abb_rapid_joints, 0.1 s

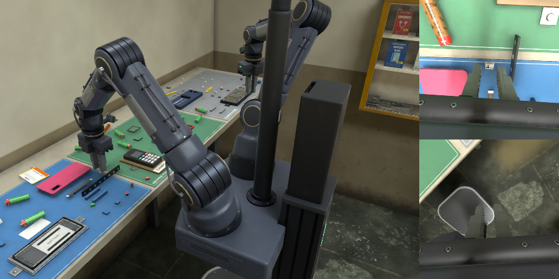R joints 9 -17 -34 113 -25 69 -1, 201 -469 1024, 0 0 -100, -57 -82 0, 15. L joints -23 46 -14 89 -12 51 -72, 514 104 883, 0 0 -100, -100 5 0, 24. Torso joints 498. Base. Camera -263 790 1535, 40 -77 -49, -89 -46 1
T_ROB_R: MoveAbsJ [8.9,-16.9,-33.6,112.6,-25.5,69.3,-0.9], vmax, fine, tool0;
T_ROB_R: g_MoveTo 15.1;
T_ROB_L: MoveAbsJ [-23.1,46.1,-13.9,88.6,-12.5,51.2,-71.7], vmax, fine, tool0;
T_ROB_L: g_MoveTo 23.5;
Set_torso [497.9];
Set_base [0.0,0.0,0.0];

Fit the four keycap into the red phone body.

T_ROB_L: MoveAbsJ [-22.9,46.6,-13.7,88.6,-12.6,50.7,-72.0], vmax, fine, tool0;
